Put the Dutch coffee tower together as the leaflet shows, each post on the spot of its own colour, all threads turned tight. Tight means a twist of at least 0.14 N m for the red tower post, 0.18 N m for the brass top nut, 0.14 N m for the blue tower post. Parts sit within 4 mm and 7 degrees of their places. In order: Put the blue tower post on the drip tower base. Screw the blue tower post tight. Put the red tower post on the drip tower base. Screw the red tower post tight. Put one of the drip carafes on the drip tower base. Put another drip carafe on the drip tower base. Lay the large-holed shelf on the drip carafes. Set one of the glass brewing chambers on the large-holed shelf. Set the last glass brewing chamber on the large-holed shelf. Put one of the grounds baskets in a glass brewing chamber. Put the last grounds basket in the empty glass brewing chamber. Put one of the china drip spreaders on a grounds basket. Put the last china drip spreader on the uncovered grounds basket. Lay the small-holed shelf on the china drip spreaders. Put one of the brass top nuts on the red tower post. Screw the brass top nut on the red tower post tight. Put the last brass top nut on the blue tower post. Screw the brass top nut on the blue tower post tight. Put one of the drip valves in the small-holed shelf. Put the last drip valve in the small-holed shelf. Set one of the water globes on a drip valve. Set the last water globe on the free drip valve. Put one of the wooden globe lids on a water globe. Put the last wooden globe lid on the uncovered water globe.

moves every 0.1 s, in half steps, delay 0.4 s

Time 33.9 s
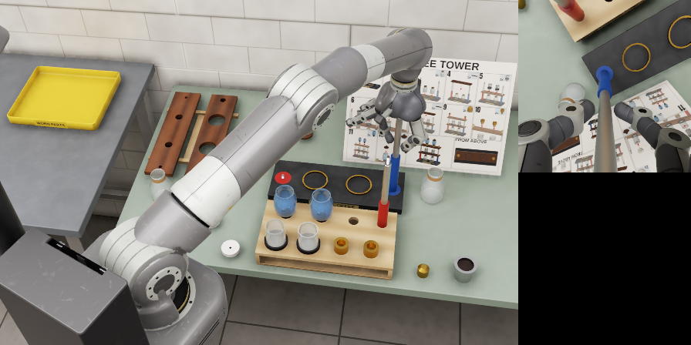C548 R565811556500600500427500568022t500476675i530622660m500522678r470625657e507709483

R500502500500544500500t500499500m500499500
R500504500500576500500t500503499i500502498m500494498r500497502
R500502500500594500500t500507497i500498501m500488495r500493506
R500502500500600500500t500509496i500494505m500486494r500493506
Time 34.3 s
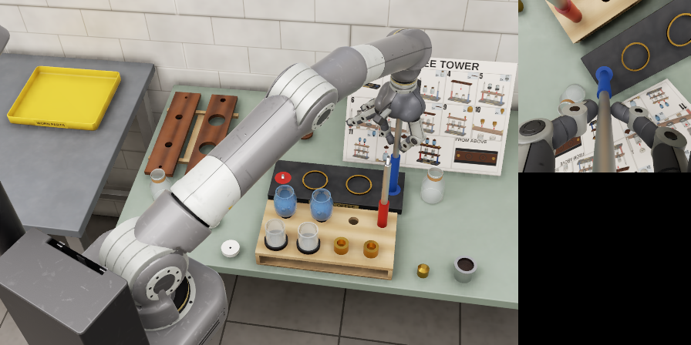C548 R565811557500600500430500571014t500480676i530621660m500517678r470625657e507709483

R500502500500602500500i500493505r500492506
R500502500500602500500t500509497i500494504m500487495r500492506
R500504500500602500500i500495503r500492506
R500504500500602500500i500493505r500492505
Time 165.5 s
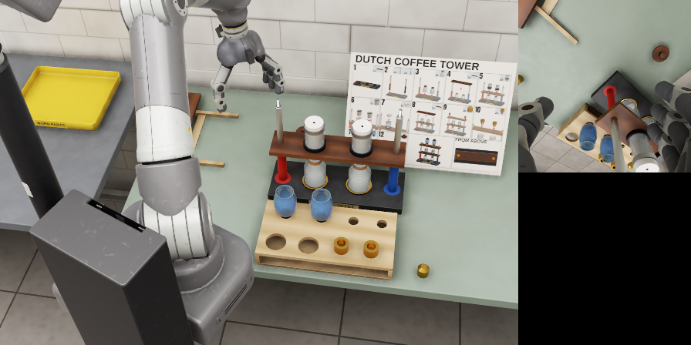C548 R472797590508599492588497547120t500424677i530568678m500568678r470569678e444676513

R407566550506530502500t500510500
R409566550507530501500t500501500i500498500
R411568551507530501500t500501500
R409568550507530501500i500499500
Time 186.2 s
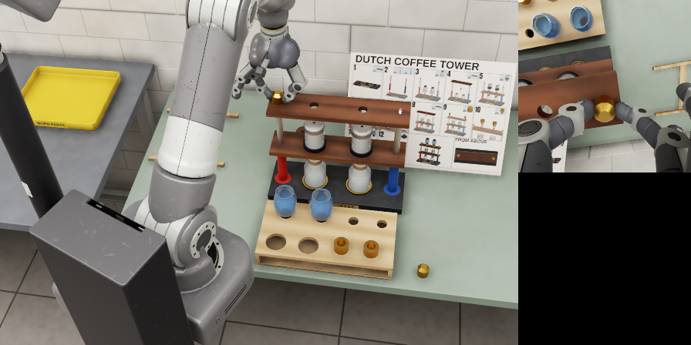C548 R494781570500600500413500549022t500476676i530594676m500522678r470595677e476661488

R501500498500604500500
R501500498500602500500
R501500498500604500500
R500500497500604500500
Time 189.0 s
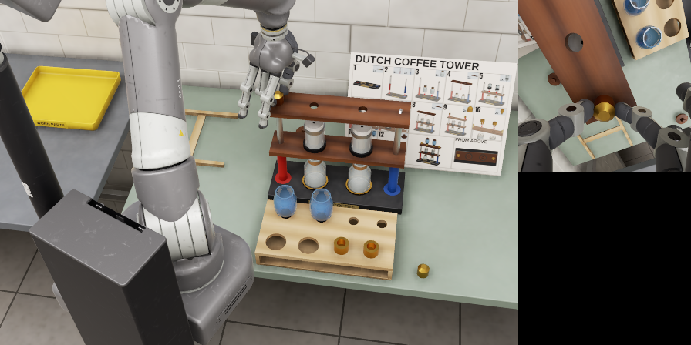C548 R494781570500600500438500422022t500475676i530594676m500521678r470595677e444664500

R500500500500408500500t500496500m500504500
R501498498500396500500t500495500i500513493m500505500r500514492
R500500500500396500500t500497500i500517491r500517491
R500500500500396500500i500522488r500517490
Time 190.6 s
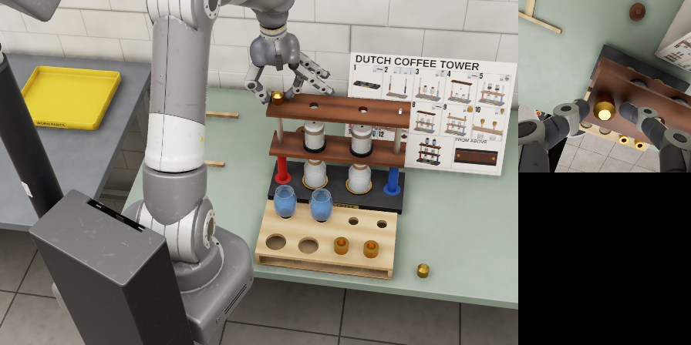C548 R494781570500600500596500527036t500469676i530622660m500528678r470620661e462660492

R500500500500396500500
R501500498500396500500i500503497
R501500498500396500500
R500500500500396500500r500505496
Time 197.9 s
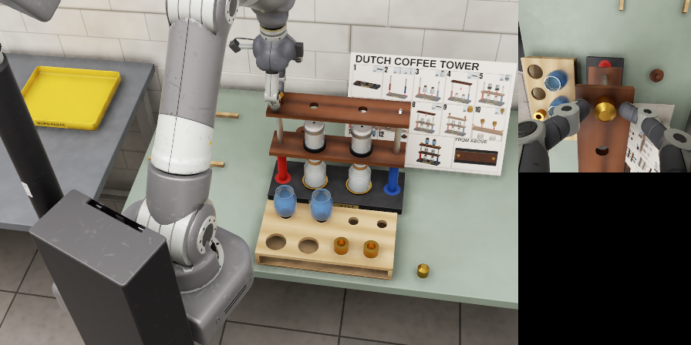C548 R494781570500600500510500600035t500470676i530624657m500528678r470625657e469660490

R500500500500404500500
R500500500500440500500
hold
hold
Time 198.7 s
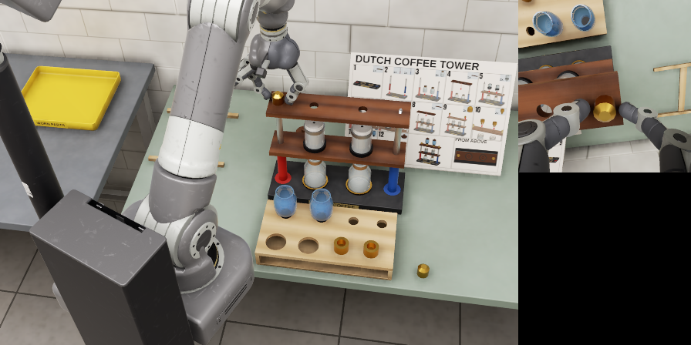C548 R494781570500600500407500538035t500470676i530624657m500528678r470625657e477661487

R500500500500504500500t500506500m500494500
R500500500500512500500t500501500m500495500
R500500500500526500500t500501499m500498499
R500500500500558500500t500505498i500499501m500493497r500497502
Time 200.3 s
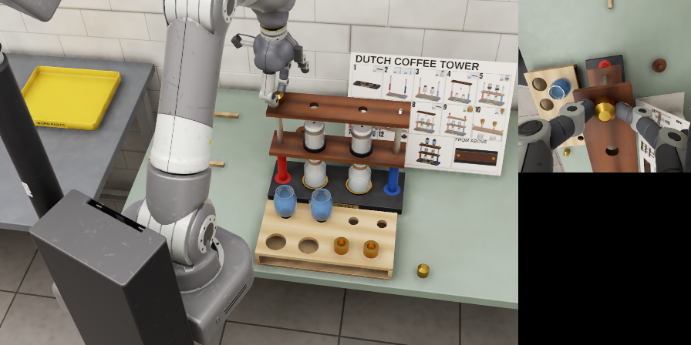C548 R494781570500600500547500588022t500476676i530609670m500522678r470608669e467660491

R500498500498606499500
R500498500500606500500r500498501
R500498497500604500500
R500498497500604500500
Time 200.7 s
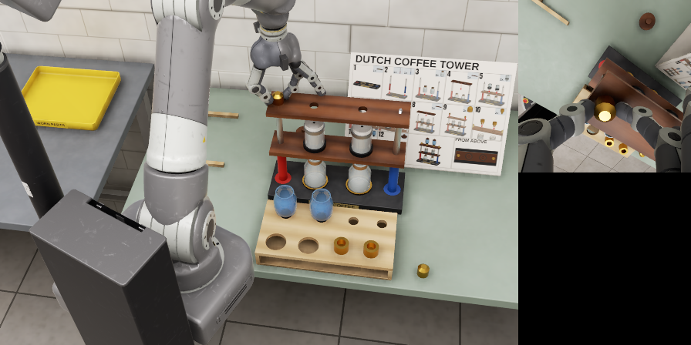C548 R494781570500600500596500526022t500476676i530603673m500522678r470599675e462660492

R498498499500606500500
R498498499500606500500
R498498499500604500500
R498498499500604500500
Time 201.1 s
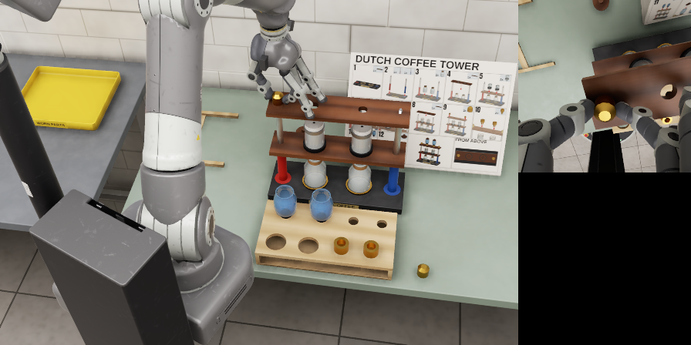C548 R494782570500600500585500448022t500476676i530602674m500522678r470596676e457661495

R498498499500604500500
R498498499500606500500
R498498499498598499500
R497498500498560499500
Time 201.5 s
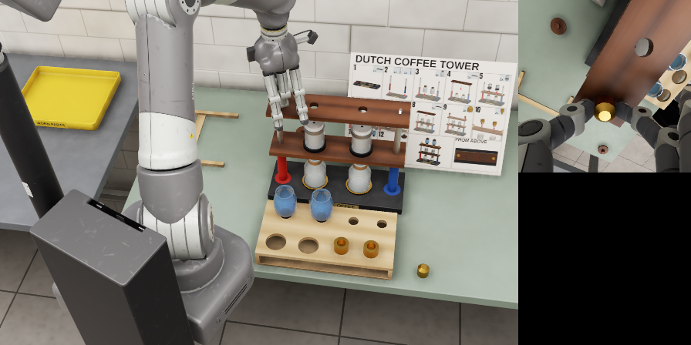C548 R494782570500600500521500402022t500476676i530602674m500522678r470595676e451662497

R497498500500520500500
hold
hold
R498498499500496500500t500507497i500505497m500489496
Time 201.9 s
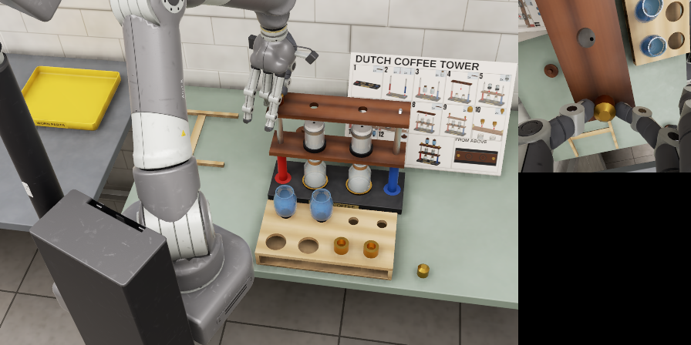C548 R494782570500600500445500416022t500476676i530602674m500522678r470595676e444664500

R498498499500492500500t500502499i500502499m500496499
R499498502500480500500t500499500i500501500m500501500
R499498502500464500500t500498500i500499500m500502500
R500500500500434500500t500497500m500504500
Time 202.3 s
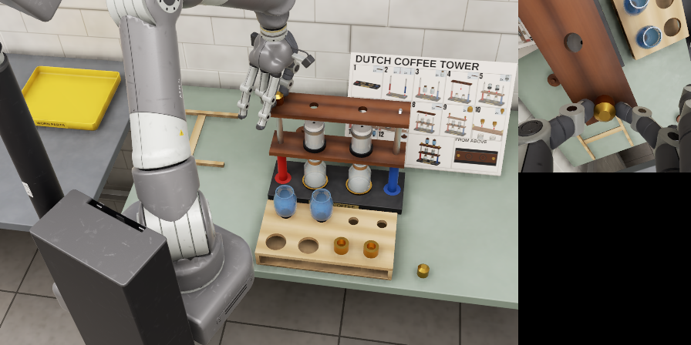C548 R494782570500600500437500422022t500476676i530602674m500522678r470595676e443664500

R501500498500408500500t500496500i500498501m500504500
R501500498500398500500t500495500i500510494m500505500r500514492
R501500498500396500500t500497500i500516489m500503500r500517491
R500500500500394500500i500517488r500517490
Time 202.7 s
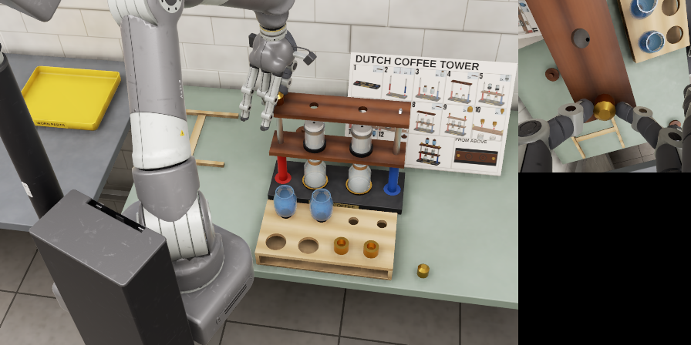C548 R493781570500600500450500414026t500474676i530602674m500523678r470595676e445664499

R500498500500394500500i500513490r500516489
R500498500502396501500i500510492r500513490
R500500500500396503500r500511492
R501500498500396500500i500504496r500506495
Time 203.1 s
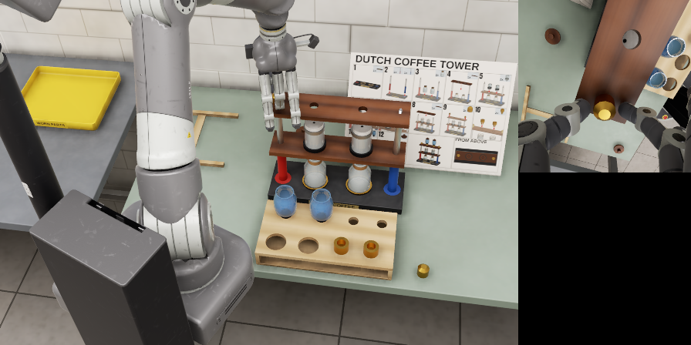C548 R493782570500600500522500402035t500470676i530609670m500528678r470605671e451662497

R501500498500396500500i500502498
R498500499500398500500
R500500500500396500500i500504497r500503497
R500500500500396500500
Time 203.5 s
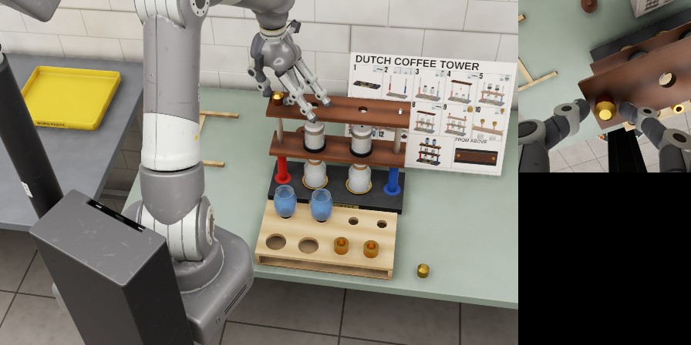C548 R493781570500600500586500449035t500470676i530623659m500528678r470622659e457661494

R500500500500396500500i500502498
R500500500500396500500
R500500500499396502500
R500500500499396502500
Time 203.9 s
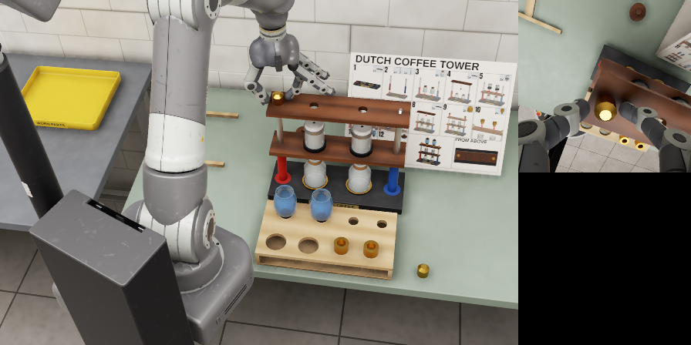C548 R493781570500600500596500527035t500470676i530622659m500528678r470622660e462660492

R501500498500396500500
R501500498500396500500
R500500500500396500500
R500500500500398500500
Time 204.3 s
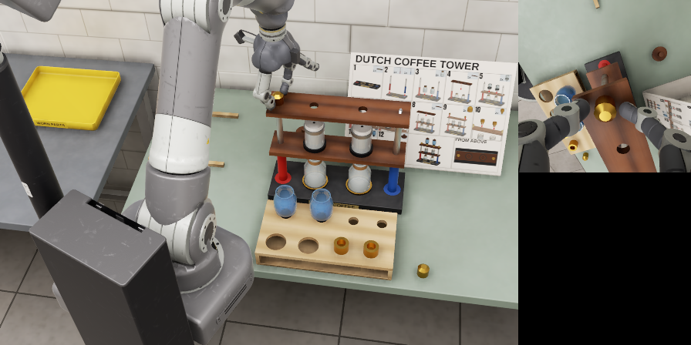C548 R493781570500600500548500588035t500470676i530625657m500528678r470622659e467660491

R500500500500396500500
R500500500500396500500
R500500500500404500500
R503498500500442500500
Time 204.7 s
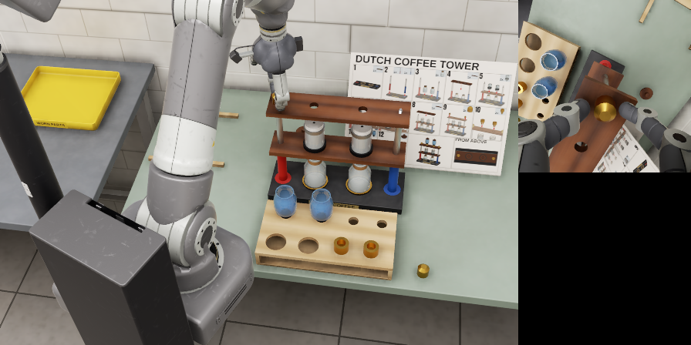C548 R493781570500600500469500595035t500470676i530625657m500528678r470622659e472660489

R503498500500480500500
hold
hold
R498500499t500505500m500495500r500502498
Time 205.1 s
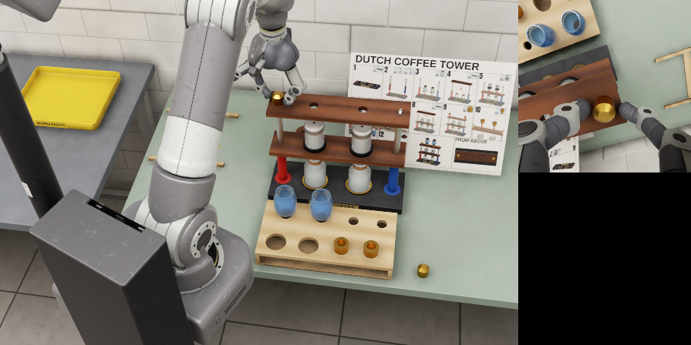C548 R493782570500600500411500546035t500470676i530625657m500528678r470622659e477661487

R498500499500504500500t500506500m500494500
hold
R499500502500504500500t500506500m500494500r500503497
R499500502500512500500t500501500m500494500
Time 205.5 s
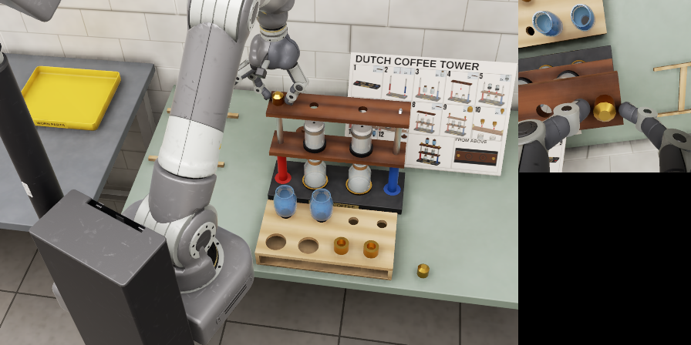C548 R494781570500600500408500538035t500470676i530625657m500528678r470622659e477661487

R500500500500526500500t500503499m500495499r500503497
R500500500500558500500t500507497i500495505m500490496r500501499
R500500500500590500500t500511496i500493506m500486494r500496503
R500500500500602500500i500493506r500493505
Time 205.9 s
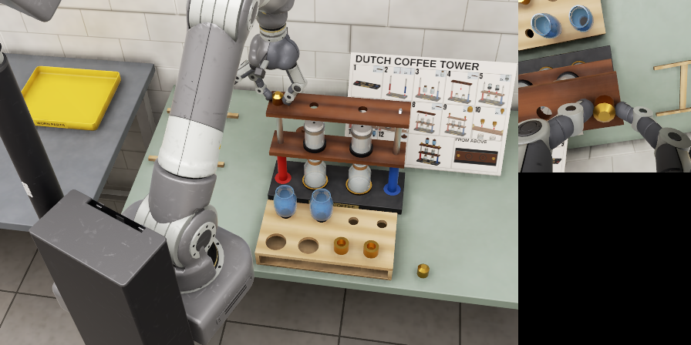C548 R493781570500600500409500542025t500475677i530625657m500523679r470621660e477661487

R500498500500606500500t500511496i500492506m500485494r500493506
R500498500500606500500i500492506r500496503
R500498500500604500500t500511497i500492506r500498501
R500498500500606500500i500492505
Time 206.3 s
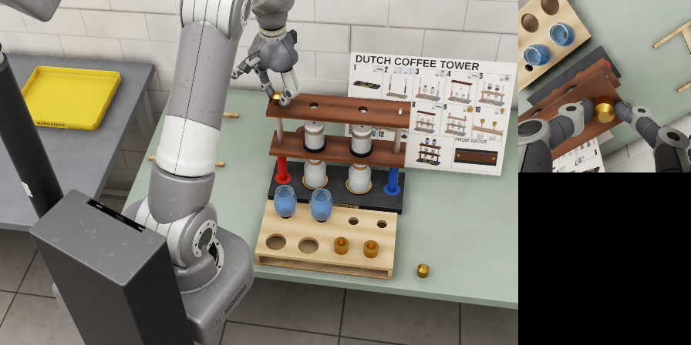C548 R493782570500600500441500581022t500475676i530620661m500521678r470617664e474660488

R501498498500606500500i500492505r500497502
R500498497500606500500i500493504r500495503
R498498499500604500500i500493504m500484494r500495503
R498498499500604500500
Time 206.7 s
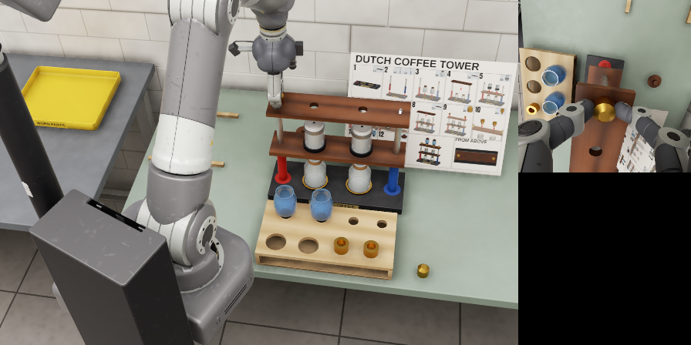C548 R493782570500600500518500598022t500476676i530611668m500521678r470609669e470660490

R498498499500606500500i500495503r500497501
R500498497500606500500
R498498499500604500500i500497501r500497501
R498498499500604500500i500499500r500495502
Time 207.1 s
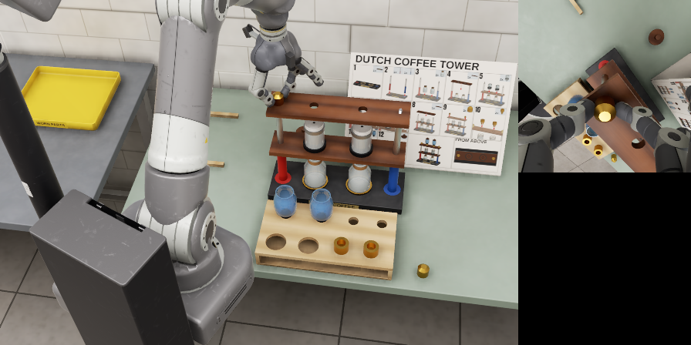C548 R493782570500600500584500554022t500476676i530603673m500522678r470604672e465660492

R498498499500606500500i500499500r500494503
R498498499500606500500i500497501r500494503
R497498497500606500500
R497498497500604500500
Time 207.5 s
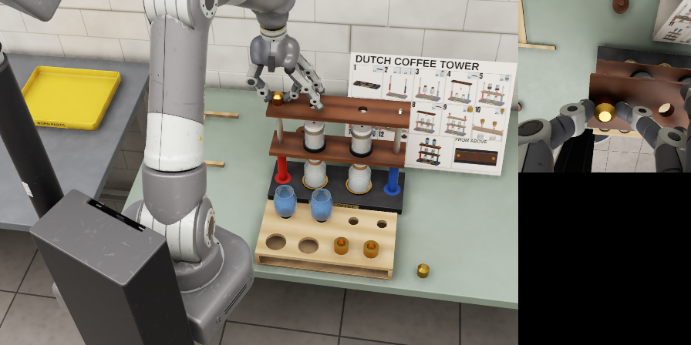C548 R494782571500600500597500476022t500477676i530598675m500522678r470601673e460660493

R498498499500604500500
R502500501500606500500
R503500500500606500500
R503500500500606500500
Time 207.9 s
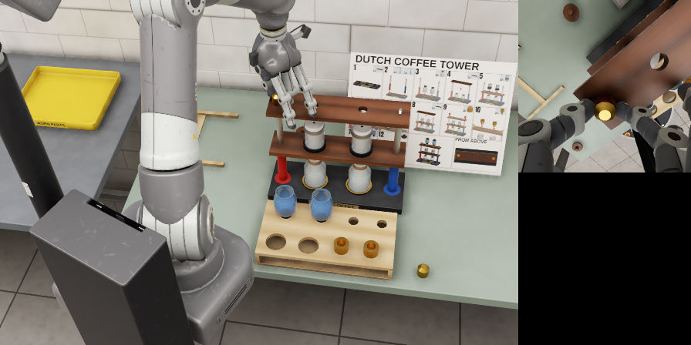C548 R493782570500600500549500413022t500476676i530596676m500522678r470595676e454661495

R503500500500598500500
R505500497498560499500
R505500497498522499500
hold
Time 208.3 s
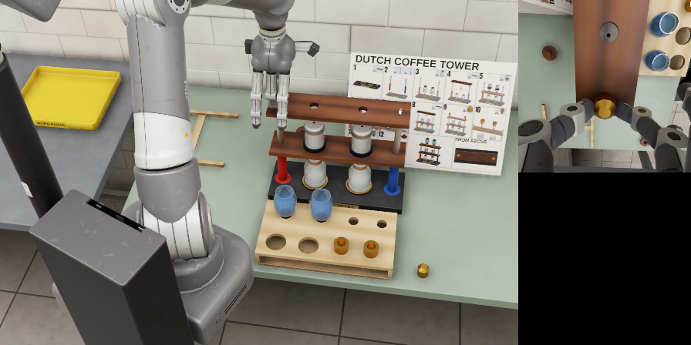C548 R493782570500600500471500404021t500476676i530595676m500521678r470595677e448663498

hold
R501500498500500500500
hold
hold
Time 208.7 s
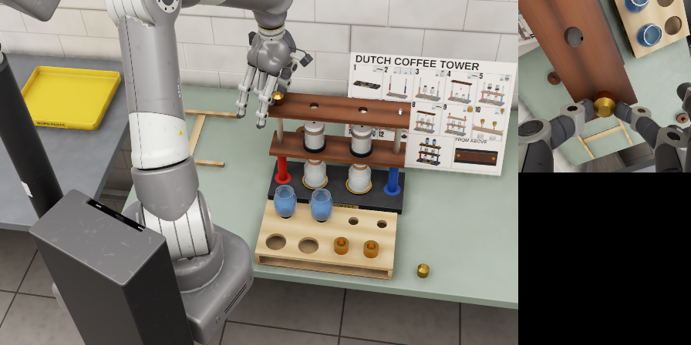C548 R493782571500600500438500422021t500476676i530595676m500521678r470595677e443664500

hold
R500500500500500500500
hold
R501500498
hold
Rm500487496
R503500497500498500500t500505498m500494498
R505500494500496500500t500499500m500500501
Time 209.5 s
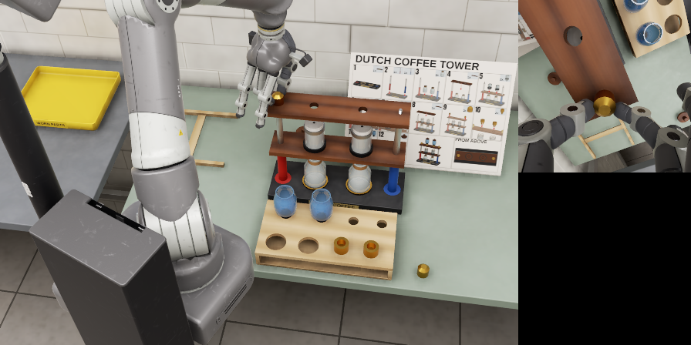C548 R492782571500600500437500422020t500477676i530595676m500520678r470595677e443664500

R508500494500486500500t500498500m500502500
R507500495500472500500t500497500m500503500
R504500495500450500500t500497500m500503499
R498500499500424500500t500494500i500510495m500505500r500510495
R500500500500408500500i500517491m500505500r500517491
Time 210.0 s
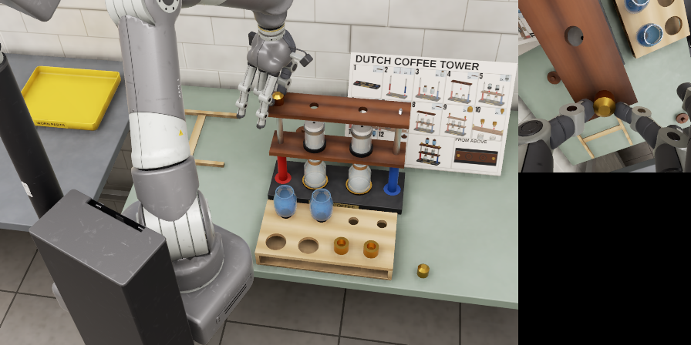C548 R493782571500600500439500420023t500475676i530595676m500521678r470595677e443664500

R502500501500404500500t500497499i500517490r500521487
R500500500500406500500i500516489r500519487
R500498500500406500500i500514489r500513490
R500498500500404500500i500511491r500509493
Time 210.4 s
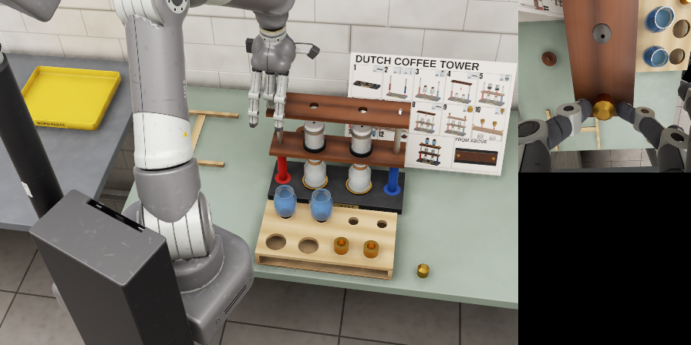C548 R493782570500600500481500402031t500471676i530599674m500526678r470599675e447663498

R500500500500406500500i500507494r500505496
R500500500500406500500i500504497r500503497
R500500500500406500500
R500500500500406500500r500501499
